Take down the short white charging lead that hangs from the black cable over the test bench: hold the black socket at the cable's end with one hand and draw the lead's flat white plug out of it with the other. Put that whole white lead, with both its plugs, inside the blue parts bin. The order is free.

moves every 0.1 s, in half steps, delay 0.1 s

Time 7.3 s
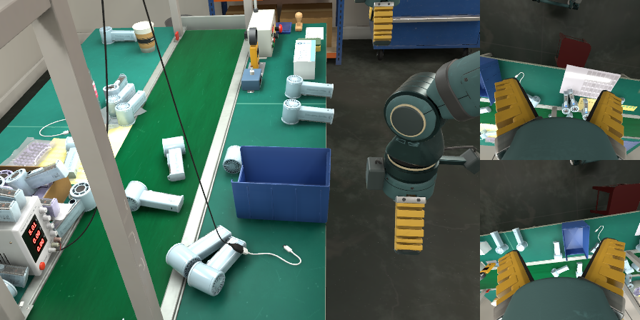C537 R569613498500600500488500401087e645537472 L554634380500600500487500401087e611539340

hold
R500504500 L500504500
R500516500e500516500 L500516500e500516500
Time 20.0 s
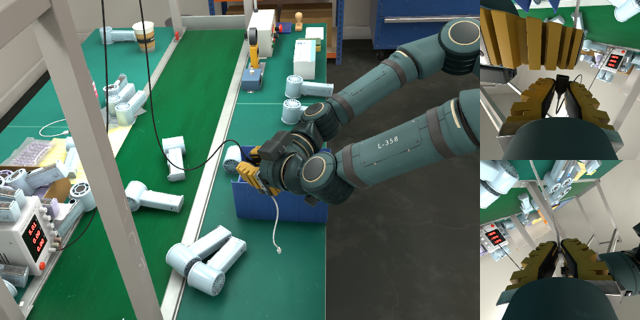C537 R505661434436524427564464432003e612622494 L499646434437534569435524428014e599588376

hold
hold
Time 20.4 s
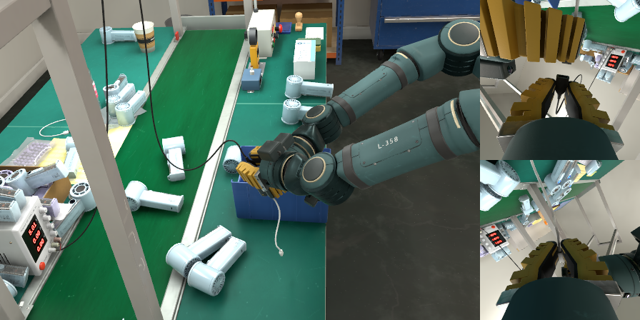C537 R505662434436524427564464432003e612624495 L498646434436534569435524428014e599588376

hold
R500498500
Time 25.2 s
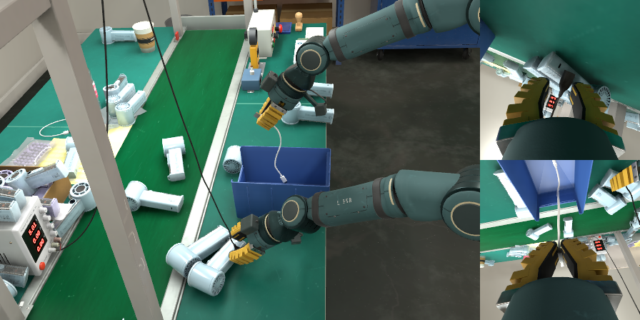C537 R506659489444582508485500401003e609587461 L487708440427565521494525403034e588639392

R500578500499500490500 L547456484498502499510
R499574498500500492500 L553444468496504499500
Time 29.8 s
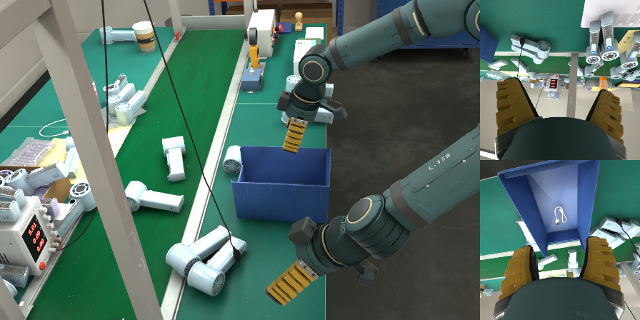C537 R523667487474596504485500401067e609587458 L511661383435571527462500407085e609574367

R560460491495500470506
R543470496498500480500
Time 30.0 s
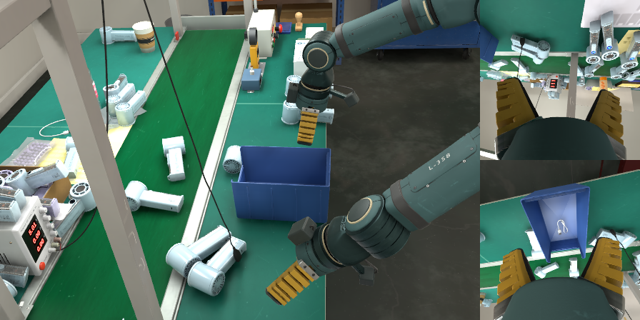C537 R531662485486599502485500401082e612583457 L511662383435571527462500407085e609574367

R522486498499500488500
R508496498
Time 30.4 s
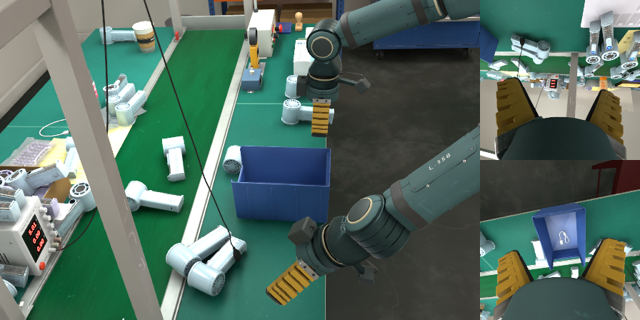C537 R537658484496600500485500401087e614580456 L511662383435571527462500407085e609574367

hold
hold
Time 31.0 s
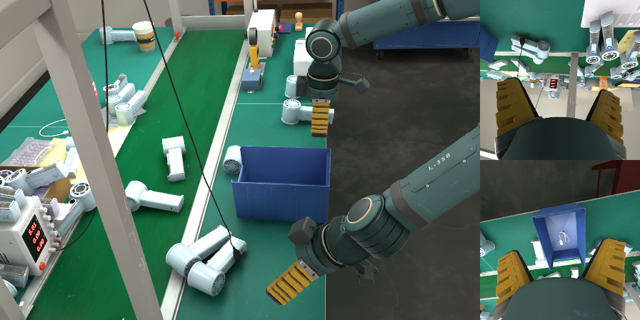C537 R537658484496600500485500401087e614581456 L511661383435571527462500407085e609574367

hold
hold
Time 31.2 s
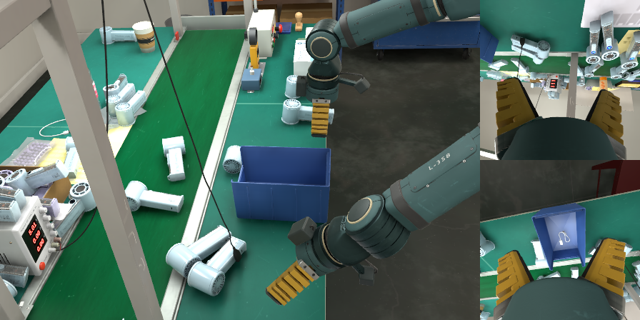C537 R537658484496600500485500401087e613581456 L511661383435571526462500407085e609574367

hold
hold
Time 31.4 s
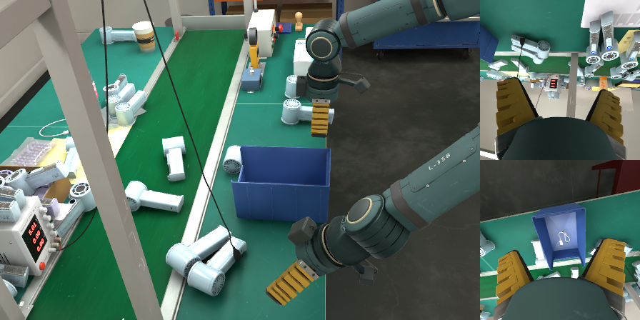C537 R537658484496600500485500401087e613581456 L511661383435571527462500407085e609574367

hold
hold
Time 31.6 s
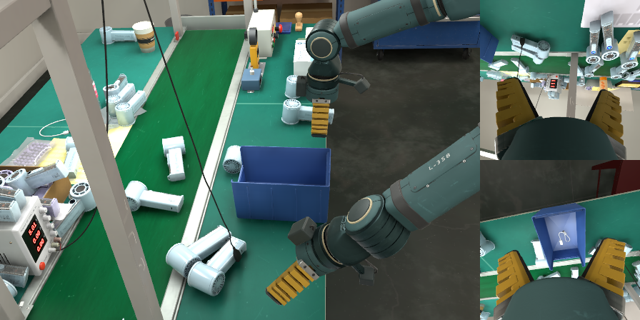C537 R537658484496600500485500401087e613581456 L511661383435571526462500407085e609574367

hold
hold
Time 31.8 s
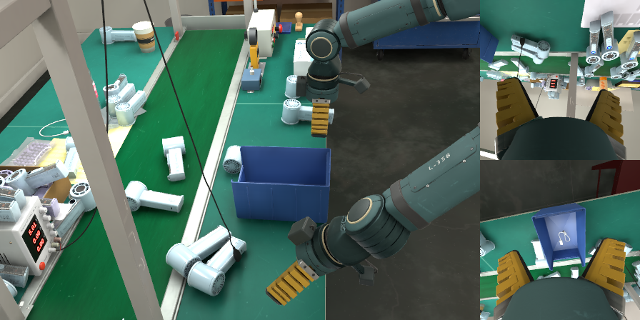C537 R537658484496600500485500401087e613581456 L511661383435571526462500407085e609574367

hold
hold
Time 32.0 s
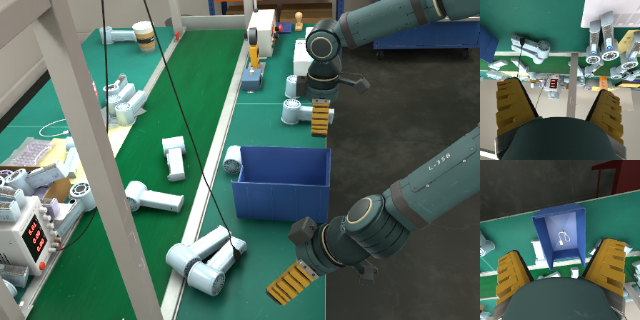C537 R537658484496600500485500401087e613581456 L511661383435571526462500407085e609574367

done
